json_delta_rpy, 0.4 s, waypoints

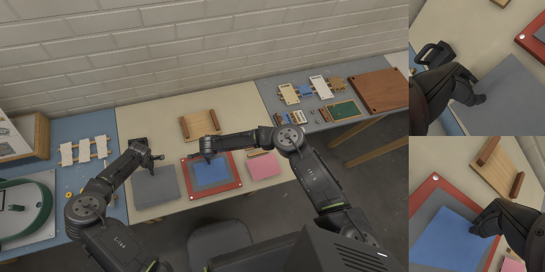R 481 8 863, -48 -7 -87, 87 -18 -46, 0, tips 13 30 105, 14 43 105, 5 36 58, -8 35 51, -18 34 45. L 497 268 863, -56 2 -83, -83 3 56, 13, tips 13 -22 105, 13 -58 105, 5 -36 62, -8 -33 55, -18 -32 50. Base. Camera 205 153 1830, 38 -15 -91, -26 -96 5

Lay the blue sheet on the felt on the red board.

{"right": {"position": {"x": 4.1, "y": -0.3, "z": -1.2}, "rotation": {"roll": 0.2, "pitch": -19.2, "yaw": -0.1}, "grip": 0.19, "thumb": {"thumb_x": 0.1, "thumb_y": -9.8, "thumb_z": -1.1}, "index": {"index_x": -1.9, "index_y": 15.3, "index_z": -0.4}, "middle": {"middle_x": 0.0, "middle_y": 0.0, "middle_z": 5.1}, "ring": {"ring_x": 0.0, "ring_y": -1.5, "ring_z": 3.7}, "little": {"little_x": 0.0, "little_y": -0.9, "little_z": 4.6}}, "left": {"position": {"x": 1.7, "y": 0.0, "z": 2.9}, "grip": 0.03, "thumb": {"thumb_x": 0.1, "thumb_y": -6.6, "thumb_z": 0.0}, "index": {"index_x": 0.5, "index_y": 8.6, "index_z": 0.1}, "middle": {"middle_x": -0.8, "middle_y": -0.1, "middle_z": 0.3}, "little": {"little_x": 0.2, "little_y": 0.1, "little_z": -0.1}}, "base": {"forward": 0.0, "left": 0.2, "turn_left": 0.0}}
